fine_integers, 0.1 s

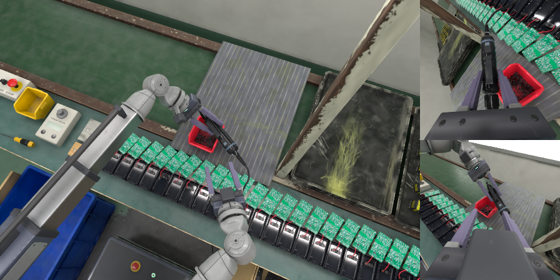R 617 -215 200, 74 53 -41, 58 -82 0, 58. L 760 -142 138, 6 -74 -67, -68 46 -57, 34. Camera 402 -304 987, 34 17 -92, 40 -92 -3
61747,-21532,19981,-22834,-7280,-14743,5797,76004,-14160,13814,10059,-24673,11246,3366

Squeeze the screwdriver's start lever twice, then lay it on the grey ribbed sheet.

61717,-21524,19994,-22823,-7276,-14748,5797,79261,-14598,13401,11727,-23538,10347,0
